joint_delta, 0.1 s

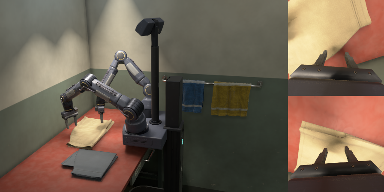R joints -13 46 5 109 -40 39 25, 424 -84 906, 0 -1 -100, -44 90 -1, 57. L joints -12 66 -1 60 -19 64 -6, 593 77 906, -8 -1 -100, 48 88 -5, 58. Torso joints 582. Base. Camera -479 1758 1768, 27 -91 -32, -96 -28 -2

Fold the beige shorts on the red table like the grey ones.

R449514475516515471607500 L471519482491517479599500
